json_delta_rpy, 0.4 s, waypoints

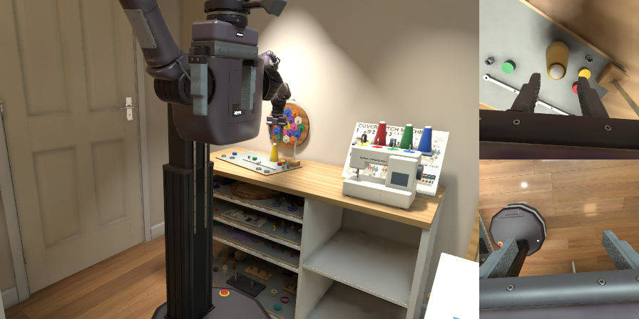R 398 -432 1201, 0 0 -100, 0 -100 0, 110. L -168 752 907, 0 0 -100, 98 22 0, 47. Base. Camera 732 -854 1251, -56 79 -25, 81 59 3

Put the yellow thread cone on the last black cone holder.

{"right": {"position": {"x": 0.7, "y": -0.8, "z": -0.5}, "rotation": {"roll": 0.1, "pitch": 0.0, "yaw": 0.0}}, "left": {"position": {"x": -3.5, "y": -0.1, "z": -4.6}, "rotation": {"roll": 0.3, "pitch": -0.1, "yaw": 0.4}}, "base": {"forward": 0.0, "left": -0.1, "turn_left": 0.0}}
